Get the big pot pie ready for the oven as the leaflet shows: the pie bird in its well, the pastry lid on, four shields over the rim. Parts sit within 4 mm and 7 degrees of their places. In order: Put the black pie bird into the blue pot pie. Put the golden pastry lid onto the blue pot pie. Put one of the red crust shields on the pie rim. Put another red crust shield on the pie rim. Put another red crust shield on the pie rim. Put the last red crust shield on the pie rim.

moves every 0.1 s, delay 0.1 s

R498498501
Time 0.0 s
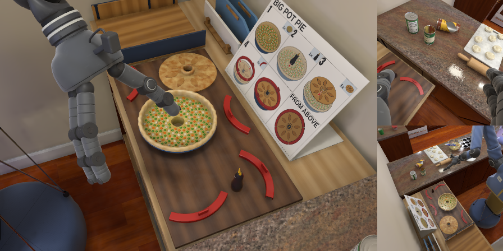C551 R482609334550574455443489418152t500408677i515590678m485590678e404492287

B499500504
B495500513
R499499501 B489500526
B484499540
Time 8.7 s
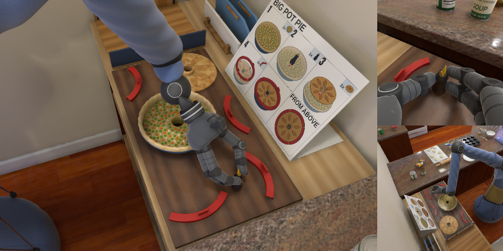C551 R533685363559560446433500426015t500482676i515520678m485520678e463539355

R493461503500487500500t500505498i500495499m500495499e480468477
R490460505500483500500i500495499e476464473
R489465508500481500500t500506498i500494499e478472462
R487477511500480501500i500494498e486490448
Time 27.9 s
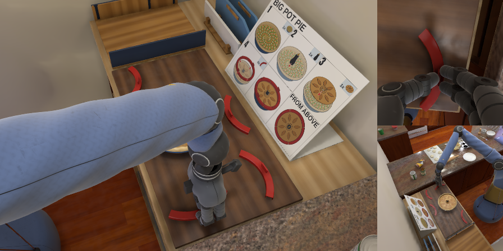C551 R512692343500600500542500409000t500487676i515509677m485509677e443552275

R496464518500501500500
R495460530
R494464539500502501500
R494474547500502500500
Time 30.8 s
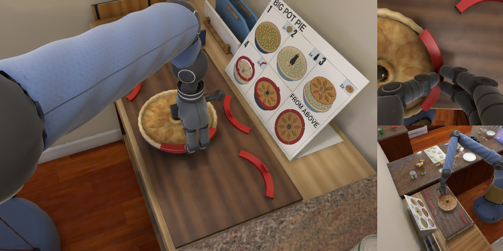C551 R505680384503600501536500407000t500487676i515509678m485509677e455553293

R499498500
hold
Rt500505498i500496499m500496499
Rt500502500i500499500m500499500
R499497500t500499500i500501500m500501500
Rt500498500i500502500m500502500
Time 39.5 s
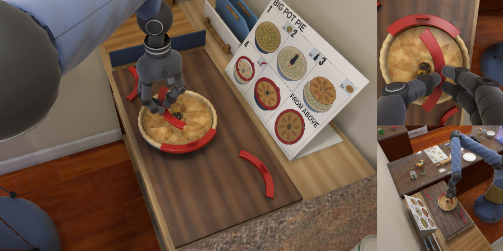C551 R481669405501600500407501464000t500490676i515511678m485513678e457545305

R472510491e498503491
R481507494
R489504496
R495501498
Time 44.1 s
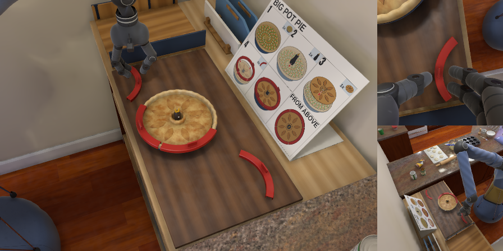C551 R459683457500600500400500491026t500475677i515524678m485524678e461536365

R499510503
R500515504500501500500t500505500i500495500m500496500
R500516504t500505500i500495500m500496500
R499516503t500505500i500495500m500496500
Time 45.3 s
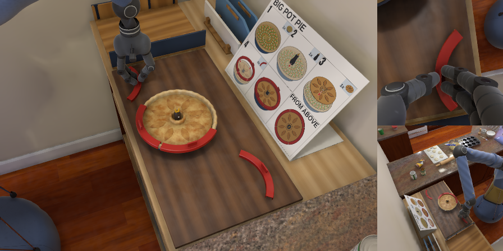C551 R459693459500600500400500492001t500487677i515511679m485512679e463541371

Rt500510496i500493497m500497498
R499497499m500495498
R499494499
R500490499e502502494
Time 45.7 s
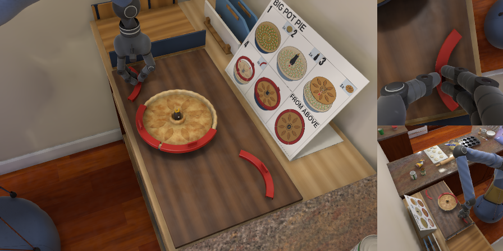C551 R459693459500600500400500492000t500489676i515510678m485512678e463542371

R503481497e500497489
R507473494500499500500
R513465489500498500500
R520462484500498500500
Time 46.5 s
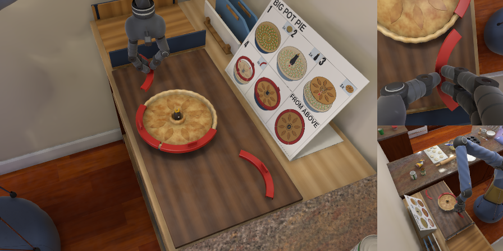C551 R473670449499600501401499486000t500489676i515510678m485512678e460533353

R534485475500494499500e500502479
R534492475499493499500e502506482
R535497474499493500500e502506486
R534499475499494499500e502505488
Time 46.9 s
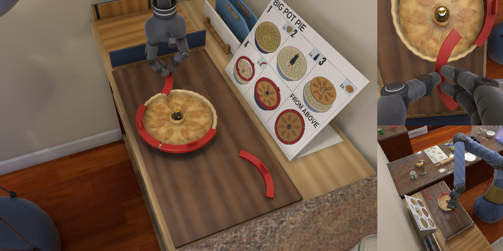C551 R490665437499600501403499476000t500489676i515510678m485512678e459533341

R534501475499494499500
R533504475500495499500
R533508476500496499500
R531511477500496499500
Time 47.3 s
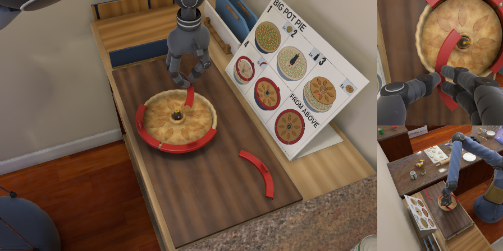C551 R503667428499600501405499469000t500489676i515510678m485512678e459534337

R526512480499497499500
R520510484499498499500
R513506490500498499500
R507503494
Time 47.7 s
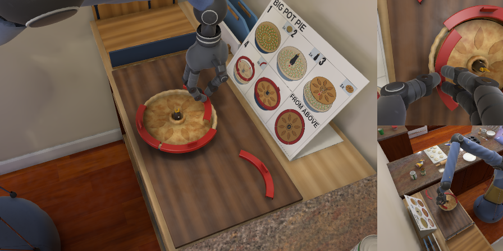C551 R514672421499600500406499465000t500489676i515510678m485512678e461538335

R502500496
hold
hold
hold
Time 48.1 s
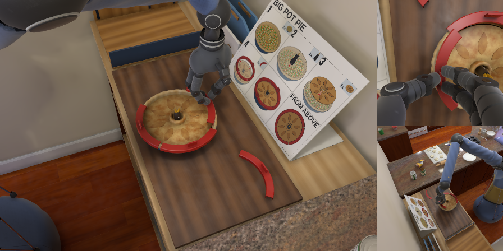C551 R516673419500600500406500465000t500489676i515510678m485512678e461538334

R500499501
R502499501500501500500
R504502502500502500500
R505505502500503500500i500494498m500494497
R506507502
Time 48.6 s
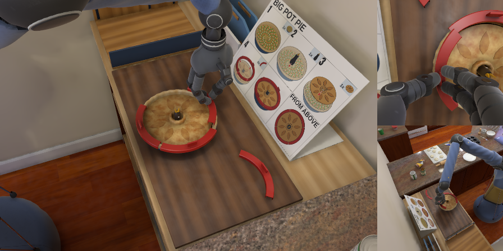C551 R517673420500600500406500466000t500489676i515510678m485512678e462539335

R505507502500502500500
R502508501
R500508500
R499505500501500499500
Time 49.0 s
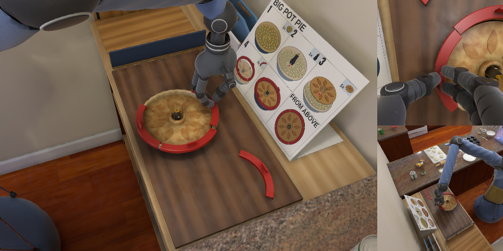C551 R519678421499600500405499469000t500489676i515511678m485512677e464542338

R498503500
R498501499
R499500500
R499499500
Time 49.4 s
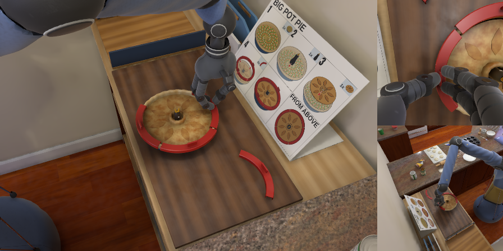C551 R520680421500600501405500469000t500489676i515511678m485512677e464542337

hold
hold
Rt500504499i500497499m500497499
R498497500t500501500i500499500m500499500
Rt500498500i500502500m500502500
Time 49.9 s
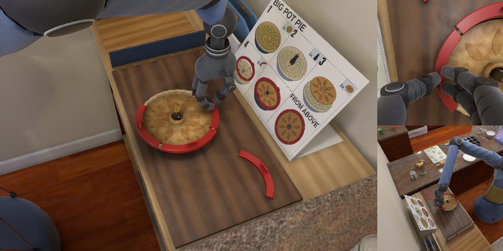C551 R520680421500600501405500469000t500489677i515511678m485512677e464542337

R499495499t500497500i500503500m500503500
R500489497t500496500i500504500m500504500
R502483494t500491500i500508500m500508500
R507484487500499500500t500489500i500511500m500510501
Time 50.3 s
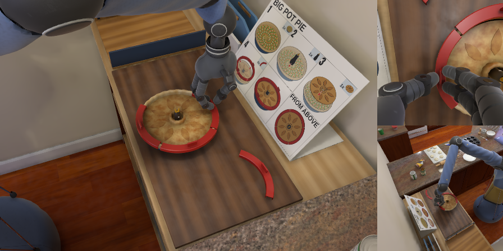C551 R520678420500600501405500469007t500485677i515514679m485516678e463541336

R513490479m500506501
R520495470500498500500
R525497464499498500500m500501500
R528498459499497500500t500499500
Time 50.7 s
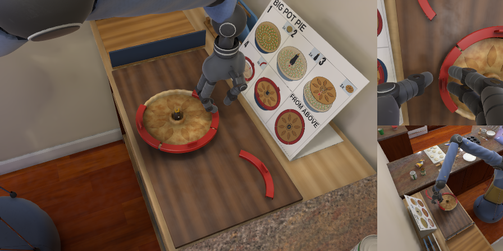C551 R526674412500600501406500467025t500475677i515524679m485523678e462541332

R528498459500497499500e502510486
R528498458500496499500e502510486
R528499458499496499500e503509491
R528503458499497499500
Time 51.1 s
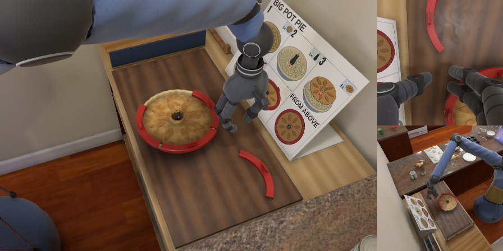C551 R540674393500600501408500462027t500475677i515524679m485524678e462543323

R527509460499498500500
R524513464499498500500
R519515470499498499500
R513512479
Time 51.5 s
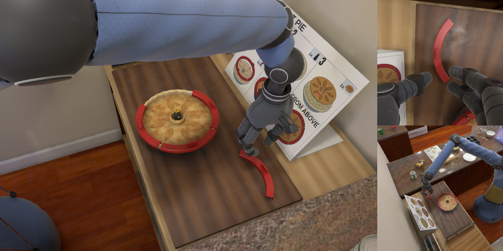C551 R551679377499600500409499458027t500475677i515524679m485524678e464548322

R507507487
R502501495
hold
hold
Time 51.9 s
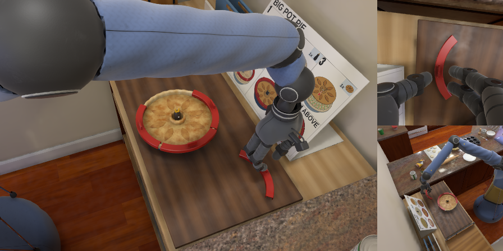C551 R554683373500600500409499458027t500475677i515524679m485524678e464549321

hold
R499504501t500505500i500495500m500495500
R498510502t500506500i500494500
R498515503t500506500i500494500m500495500
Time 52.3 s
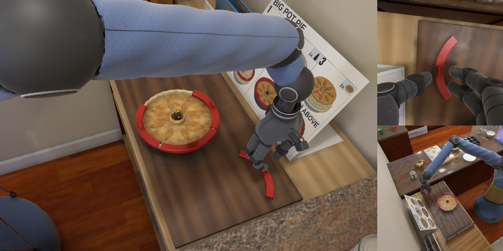C551 R554683373500600500409500458025t500475677i515524679m485523678e465550321

R498517503t500506500i500494500m500494500
R498516501t500506500i500494500m500495500
R498513500t500506500i500494500m500494500
R498507500t500506500i500494500m500494500
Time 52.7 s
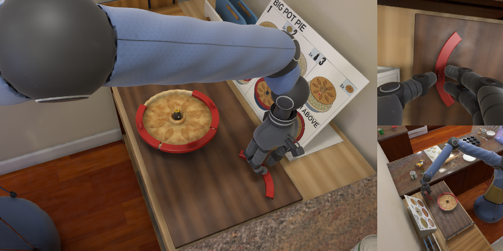C551 R554691374500600499409499458010t500484677i515516679m485516678e467553323

R498504500t500506500i500494500m500494500
Rt500505500i500494500m500494500
R499499500501499500500t500502499i500497499m500498499
Rt500505497i500495497m500496498
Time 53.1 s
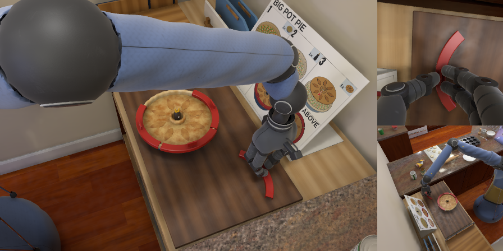C551 R554693374500600500409500458000t500488678i515511680m485511679e467555322

Rt500508495i500493496m500494496
Rt500509496m500494497
hold
R498496500
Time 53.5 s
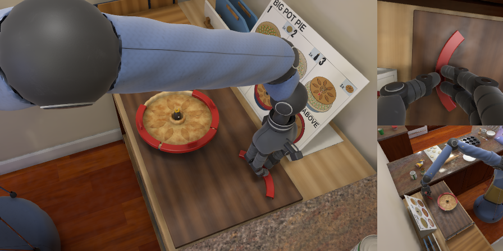C551 R554694374500600500410500457000t500489677i515510678m485511678e467555322

R497491500
R497484501500498500500
R493471504500493500500
R489459508500487500500
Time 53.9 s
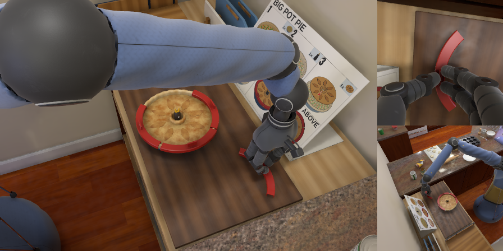C551 R553688375500600500411500454000t500489677i515511678m485511678e465551322

R483452513500483500500
R478452517499481500500
R472459522499480500500
R466468527500480500500
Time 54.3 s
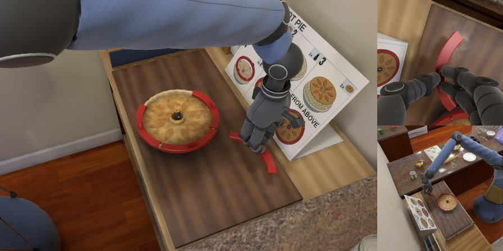C551 R545669382501600500427501432000t500489677i515511678m485511678e458536323

R462482531500480501500e492485507
R459491534500480501500
R457498536500480501500
R457498536500480501500
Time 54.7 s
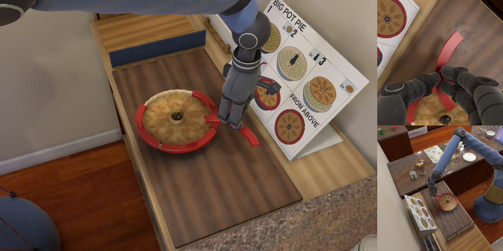C551 R529665395501600500450500414000t500489677i515511678m485511678e454529325

R457498536500480501500
R457498536500480501500
R457499536500480501500
R457501535501480500500
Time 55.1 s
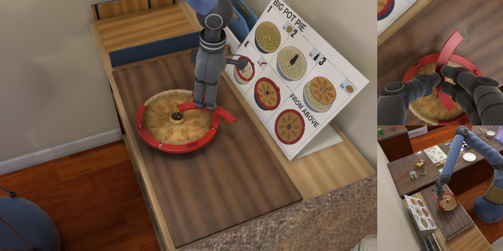C551 R513665409500600499473499404000t500489677i515511678m485511678e452524331

R457504534501480501500e501498516
R459506533500480501500e509509511
R464509530500480501500e511512511
R469512525501480501500e509509514
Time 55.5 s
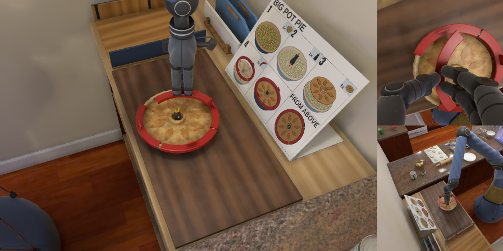C551 R495668424500600499506499400000t500489677i515511678m485511678e452523339

R474511521501480501500e510513510
R478509517501481500500e511515506
R485506511501485500500e508510505
R491502506500489500500e504504507
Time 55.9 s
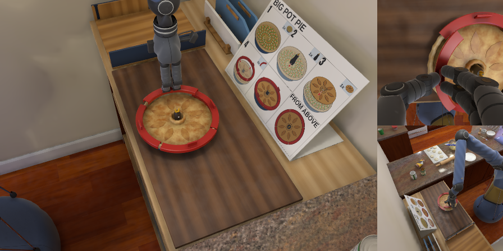C551 R486673431500600500532500405000t500489677i515511678m485511678e455526343

R495499503e502503504
R497499501e502503501
hold
hold
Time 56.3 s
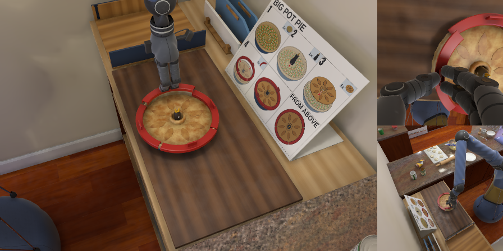C551 R485673432500600500536500407000t500489677i515511678m485511678e454526344

R498499501
R497499503
R497501505
R496505506
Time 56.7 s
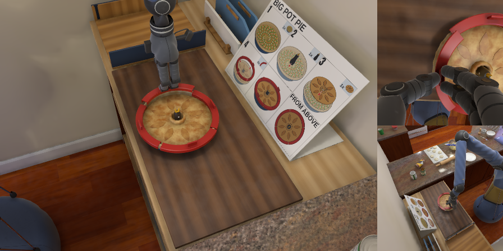C551 R485674433500600500536500407000t500489677i515511678m485511678e455526345

R496508506
R497508505
R498507503
R498507501
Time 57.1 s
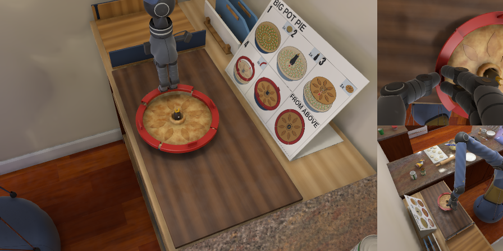C551 R484678436500600499536500407000t500489677i515511678m485511678e456528348

R498506500
R498503500
R498501500
R498500500
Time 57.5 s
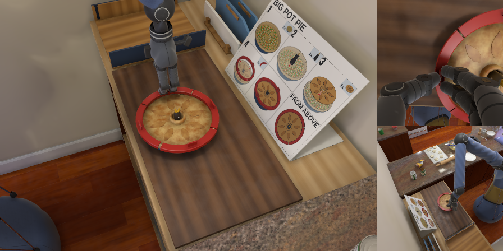C551 R484680436500600500536500407000t500489677i515511678m485511678e457529349

hold
R499499500
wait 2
Rt500506497i500495498m500496498
R499498500t500502499i500498499m500499499
R499497500t500499500i500501500m500501500
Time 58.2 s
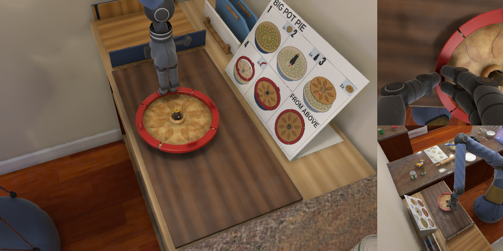C551 R484680436500600500536500407000t500489677i515511678m485511678e457529349

R498495499t500498500i500502500m500502500
R497487499501500498500t500497500i500503500m500503500
R496476498503500496500t500496500i500504500m500504500
R494464497505500491500t500488500i500511500m500511500
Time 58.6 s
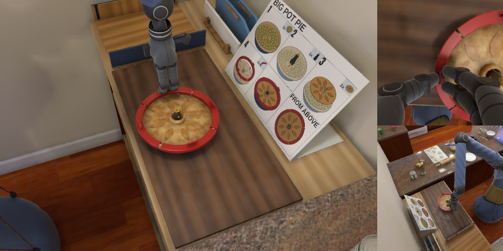C551 R484677436501600501536500407005t500486677i515513678m485514678e456528348

R492457495507500486500t500481500i500518500m500519500
R489453494509500484500i500516500m500515500
R487453493509500483500
R485454492509500483500
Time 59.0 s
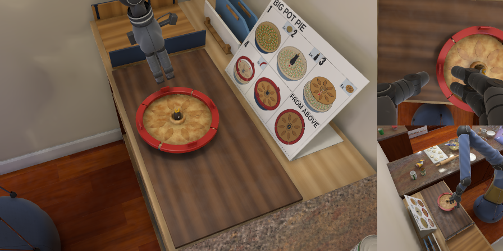C551 R481660434520597512537504407039t500468677i515530679m485530678e449520333

R484455492509500483500
R484455492509500484500m500501500
R485456492509500483500
R487463494509501483500
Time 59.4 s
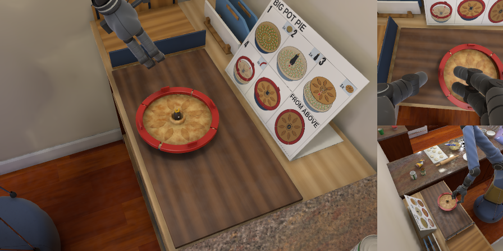C551 R475641431543587525538508408043t500466677i515532679m485532678e438514316

R490472495508501484500
R493483497507500487500
R495492498505500491500
R497498499503500495500
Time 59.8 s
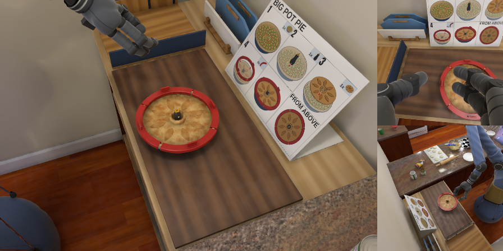C551 R473630429560572535540511409043t500466677i515532679m485533678e432510308

hold
hold
hold
hold
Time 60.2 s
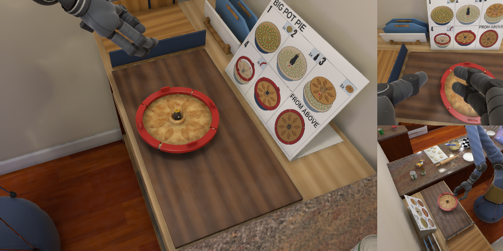C551 R473630429561571536540511409043t500466677i515532679m485533678e432510308

hold
hold
hold
hold
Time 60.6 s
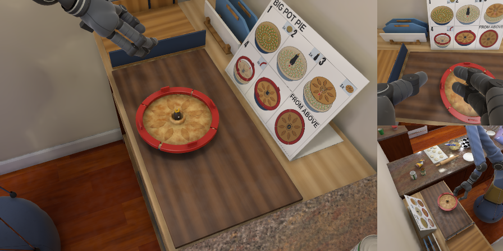C551 R472630429561571535540511409043t500466677i515532679m485533678e432510308

hold
hold
hold
hold
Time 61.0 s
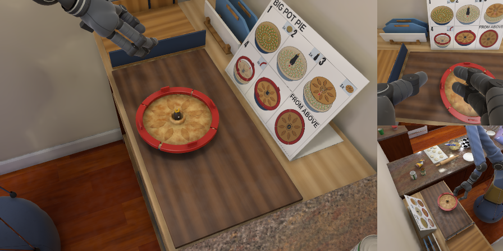C551 R472630429561571535540511409043t500466677i515532679m485533678e432510308

done
